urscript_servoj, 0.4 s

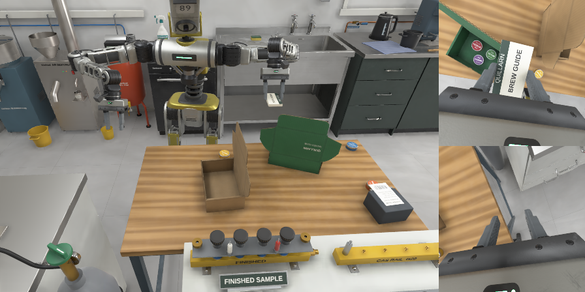R joints 86 64 -86 122 71 -80 59, 444 -247 234, 36 0 -93, 1 -100 0, 50. L joints 98 108 -71 131 95 -94 32, 295 422 344, 35 5 -93, 16 -99 1, 57. Torso joints 479. Base. Camera 1372 308 883, -79 -9 -61, -11 99 1
servoj([1.4999, 1.1138, -1.5014, 2.1212, 1.2385, -1.3968, 1.0244]) # right
rq_move(140) # right
servoj([1.7171, 1.8923, -1.2407, 2.2944, 1.6608, -1.6395, 0.5640]) # left
rq_move(122) # left
set_torso([0.479])
set_base([0.000, 0.000, 0.0000])

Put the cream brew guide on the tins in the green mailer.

servoj([1.5058, 1.1124, -1.4984, 2.1205, 1.2441, -1.4032, 1.0236]) # right
servoj([1.6999, 2.1567, -1.4887, 2.1349, 1.6015, -1.4074, 0.0237]) # left
rq_move(134) # left
set_torso([0.476])
set_base([0.000, 0.000, -0.0005])
